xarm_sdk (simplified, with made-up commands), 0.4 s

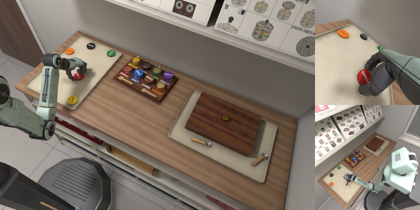R 561 106 29, 0 0 -100, 99 -14 0, 64, tips 20 15 149, 31 98 150, 8 97 150, -13 48 80. Base. Camera -111 -641 1075, 53 17 -83, 38 -92 5
arm.set_servo_cartesian([561.3, 106.2, 28.9, -179.8, -0.2, 81.8])
arm.set_gripper_position(469)
arm.move_thumb(19.6, 14.7, 148.9)
arm.move_index(31.0, 97.5, 150.1)
arm.move_middle(8.4, 97.2, 149.7)
arm.move_ring(-13.3, 48.4, 79.7)
base.move(0.0, 0.0, 0.0)

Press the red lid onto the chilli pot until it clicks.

arm.set_servo_cartesian([561.4, 106.3, 21.8, -179.9, -0.3, 81.7])
arm.set_gripper_position(364)
arm.move_thumb(19.7, 21.6, 149.0)
arm.move_index(31.0, 89.0, 150.1)
arm.move_middle(8.4, 88.7, 149.7)
arm.move_ring(-13.3, 48.4, 79.8)
